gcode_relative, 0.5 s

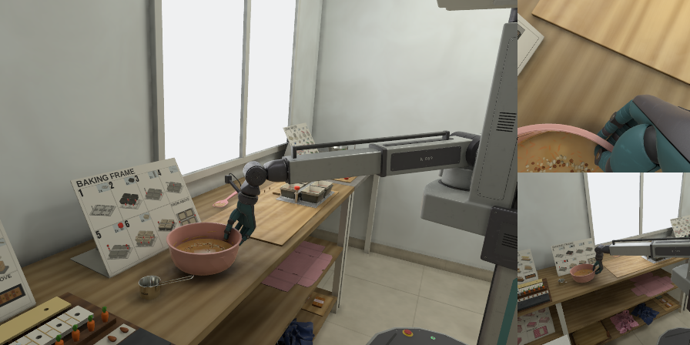R 558 684 70, 11 72 -68, 11 -69 -71, 5, tips 16 48 118, 21 68 123, 4 68 123, -13 63 119, -28 66 108. Base. Camera -222 1418 570, 64 -72 -25, -74 -67 4

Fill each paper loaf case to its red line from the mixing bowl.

G91 G1 X-0.3 Y-1.2 Z90.7 A0.0 B0.0 C0.0 S0.0
M100 (thumb) -0.5 -2.0 1.3
M100 (ring) 0.9 -1.7 -1.1
